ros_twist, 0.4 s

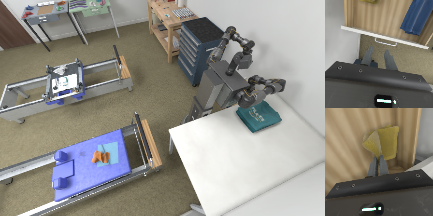R 522 -24 775, 41 0 -91, 91 0 41, 7. L 488 225 976, 0 -11 -99, -100 0 0, 33. Base. Camera -797 -630 2081, 18 51 -84, 93 -36 -2

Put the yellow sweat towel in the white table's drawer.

right_twist: {linear: {x: -0.063, y: 0.000, z: -0.060}, angular: {x: 0.01, y: -0.12, z: 0.00}}
right_gripper: {position: 0.004}
left_twist: {linear: {x: 0.000, y: 0.000, z: 0.000}, angular: {x: 0.00, y: 0.00, z: 0.00}}
left_gripper: {position: 0.033}
cmd_vel: {linear: {x: 0.000, y: 0.000}, angular: {z: 0.000}}
